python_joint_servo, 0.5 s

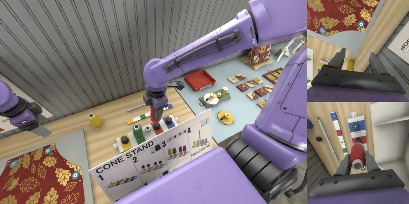R joints 159 28 29 131 -29 -60 -21, 372 -162 180, 0 0 -100, -100 0 0, 44. L joints 136 49 39 104 -40 -85 -13, 499 277 173, 0 0 -100, 97 25 0, 72. Torso joints 709. Base. Head -25 54. Camera 115 -32 636, 53 -25 -81, -42 -91 0
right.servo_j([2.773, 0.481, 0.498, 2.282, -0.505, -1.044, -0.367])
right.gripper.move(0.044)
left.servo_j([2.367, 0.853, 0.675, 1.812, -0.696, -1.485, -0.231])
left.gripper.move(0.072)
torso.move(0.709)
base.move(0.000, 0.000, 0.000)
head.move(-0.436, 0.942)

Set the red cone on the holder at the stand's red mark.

right.servo_j([2.712, 0.455, 0.446, 2.315, -0.621, -0.924, -0.364])
right.gripper.move(0.034)
left.servo_j([2.367, 0.853, 0.674, 1.814, -0.697, -1.484, -0.229])
